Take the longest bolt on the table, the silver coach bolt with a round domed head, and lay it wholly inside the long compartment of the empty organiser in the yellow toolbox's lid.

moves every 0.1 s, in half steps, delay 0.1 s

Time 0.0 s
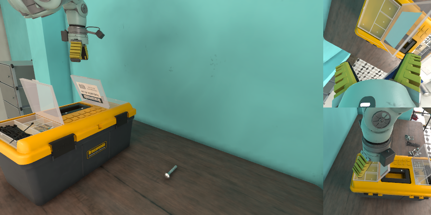C518 R420515428500600499518499402087e408468390

hold
R512502499500496500500
R533506499502490499500
R557510496502482499500
R575516493503476501500
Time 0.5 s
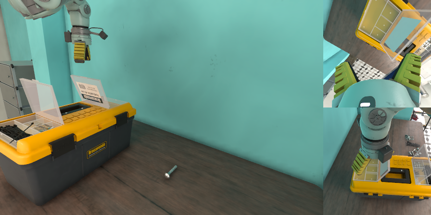C518 R424516428500600500523500403087e409468391

R590524488503472501500
R600530481501470502460
R600536474501468504460
R600542470501468504460
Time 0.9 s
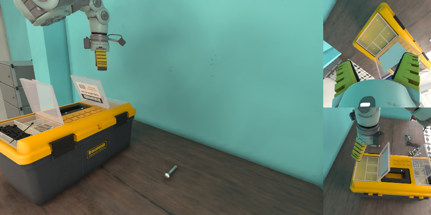C518 R443521425498600501542502409081e418473393

R595548463502470503460e562532500
R589552457502472503463e559528495
R584554454502474503500e560532489
R582558450504476502500e557532484
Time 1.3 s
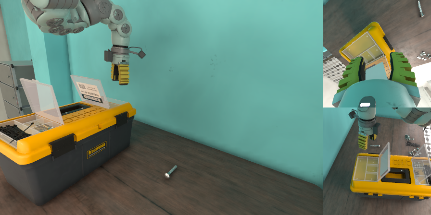C518 R463531417494600502560505420049e432480393

R579560445504478499500e555534482
R576562445506480498500e554538476
R576564445507482496500
R573564444507484493500
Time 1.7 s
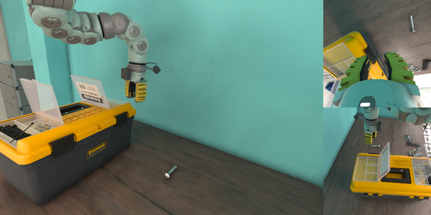C518 R479545406493600505571508431034e444488389

R571566444508486490500
R572568445510486486500
R571570448511486483500
R570570446511486483500
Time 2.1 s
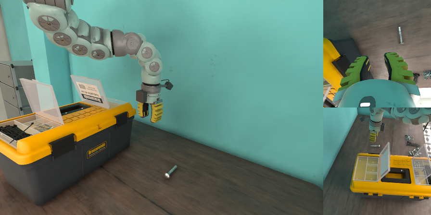C518 R494559395499599510579507439034e455498381

R565564450509488484500
R563556453509490484500
R552548463509492484500
R543540467508492487500
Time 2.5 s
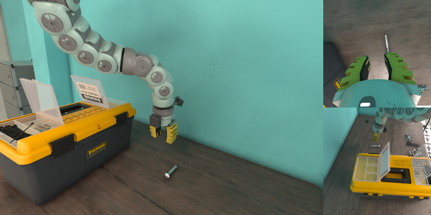C518 R507573385507598517584503446034e464506371

R529530476506494491500
R525520483504496492500
R513512491
hold
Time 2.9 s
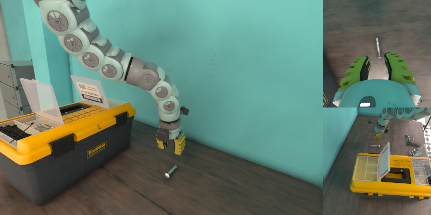C518 R513579380512597522586501449034e470509364

hold
hold
R500500500
R500504500e498506501
R500518500e498518501
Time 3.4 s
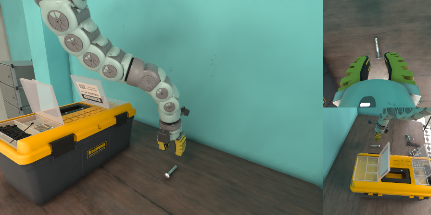C518 R513579380513597522586500449034e471510363

R499536498e498534501
R499548498e500544500
R500554500e502548499
R501554502e502548499
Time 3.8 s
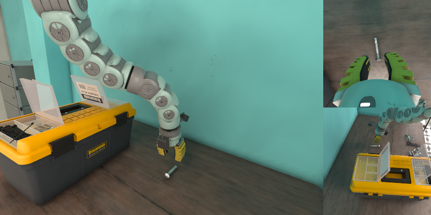C518 R513586380513597522586500449034e471516363

R500546500e498546501
R498530501e491542504
R500514500e492522503
Re498504501
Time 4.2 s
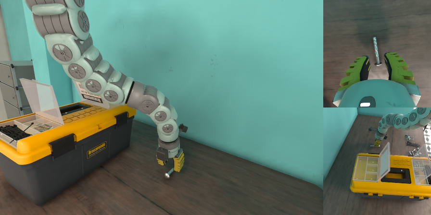C518 R513596380513597522586500449034e471526363

hold
hold
hold
hold
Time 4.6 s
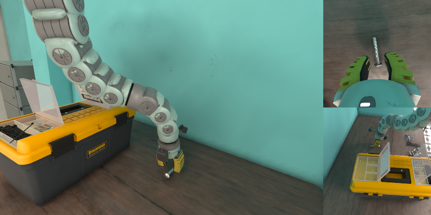C518 R513596380513597522586500449034e471526363

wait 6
R499504503
R501508504
R501512504502500499500
R501512502
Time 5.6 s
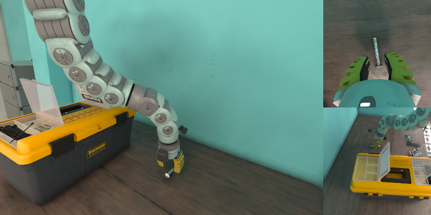C518 R514597380513597522586500449034e471527363

R498512501500502500500
R501510502
R503510501
R503510501
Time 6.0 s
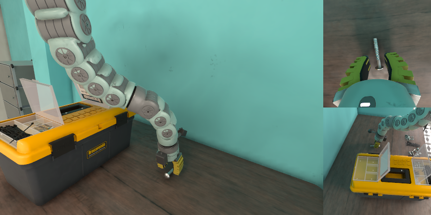C518 R513599381513597522586500449034e472527363

R500510500
R498512501
R500512500
R501510502
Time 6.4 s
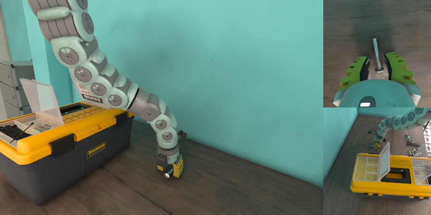C518 R514602381513597522586500448034e474527362

R498512501
R497512499
R501510497
R503510498
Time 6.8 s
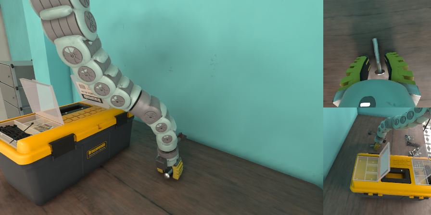C518 R513604381513597522586500448034e475528362

R503512501
R500500500499500498497
hold
hold
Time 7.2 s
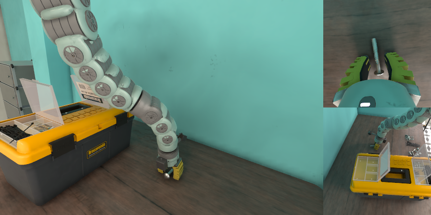C518 R513605381513597522586500448034e476528362

hold
hold
hold
R503502501502500499466
hold
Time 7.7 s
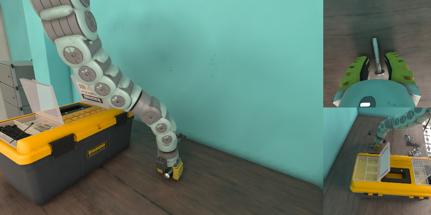C518 R513605381513597522586500449033e476528362

R504502499499500498500
hold
hold
hold
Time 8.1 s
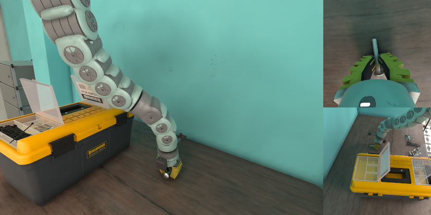C518 R513605381513597522586500449008e476528362

hold
hold
R500482500
R500462500
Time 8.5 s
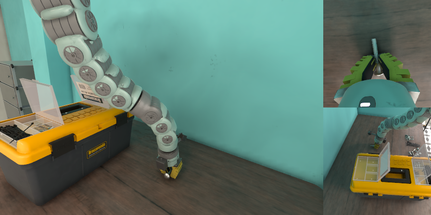C518 R514604381513597522586500449006e476528362

R500448500
R498448501
R498456501
R498470501
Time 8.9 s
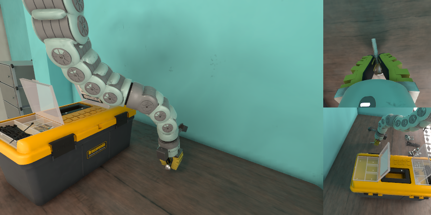C518 R514594381514597522586499449006e470526364

R500486500
hold
R500498500
hold
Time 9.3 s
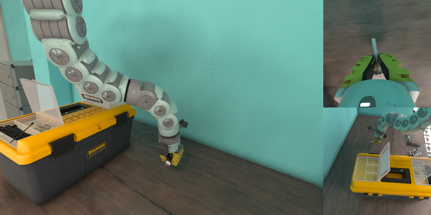C518 R514591381513597522586500449006e469525365

R498498501
R491486511500494500500
R478470522500484500500
R466454535500476500500
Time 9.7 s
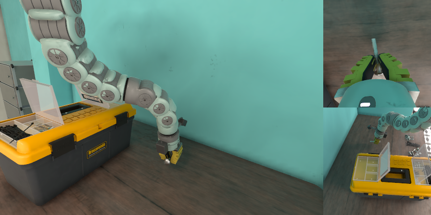C518 R512589382513597523587500452006e468525365

R455442544500470500500
R448430552501464502500
R446422555501460502500
R442420558503458501500
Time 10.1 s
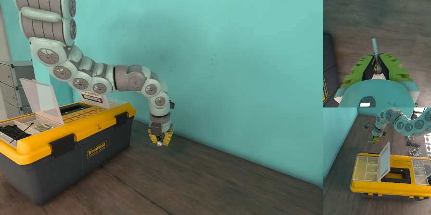C518 R503576391508596525596499473006e460521370

R441420559507456500500
R439422560509454499500
R438426563509452499500e478472522
R433434566509450499500e477472527
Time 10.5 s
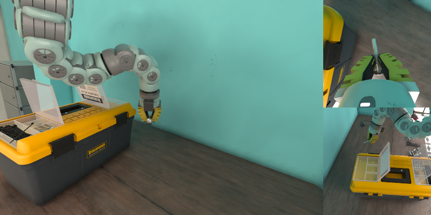C518 R491559403501595531600498504006e453515374

R431442565506450498500e465460545
R421456565499446496500e452452558
R413468568493442493500e443450559
R411482564483440489500e443458555
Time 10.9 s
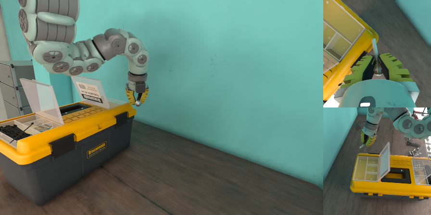C518 R476548416492595531591495541006e446507382

R412494559477442487500e442460550
R419502551476448485500e448468542
R432506545479454483500e459480532
R446510534483464485500e471488524
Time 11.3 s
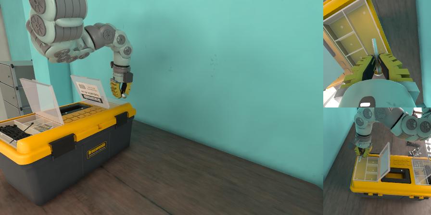C518 R458547428493599512567496574006e434499393

R456508527485470488500
R467504522490478492500
R478504514494486494500
R487502506496492498500
